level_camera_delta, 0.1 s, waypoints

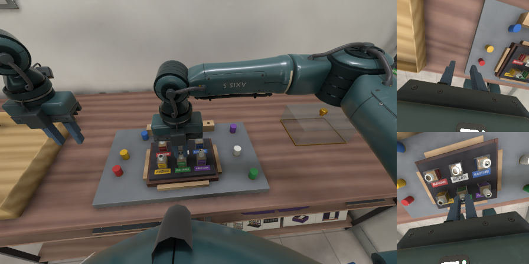R -47 370 290, 0 100 1, 100 0 10, 12. L -318 314 289, -1 100 1, 100 1 9, 36. Base. Camera 476, 0 71 70, 100 0 0

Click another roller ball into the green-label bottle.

R500519500499500500488 L499501501500498499500 B500500500
